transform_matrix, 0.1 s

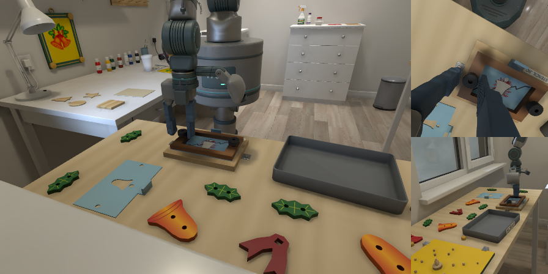R 568 3 45, -1 -1 -100, -3 100 -1, 38. Base. Camera 1124 212 340, -85 -24 -47, -26 97 -3
matrix: -1.000 -0.026 -0.010 0.568 -0.026 1.000 -0.007 0.003 0.010 -0.007 -1.000 0.045; gripper: 0.038
base: 0.000 0.000 0.000

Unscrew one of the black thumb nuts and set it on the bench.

matrix: -0.887 0.462 -0.006 0.576 0.462 0.887 0.003 0.000 0.006 0.000 -1.000 0.045
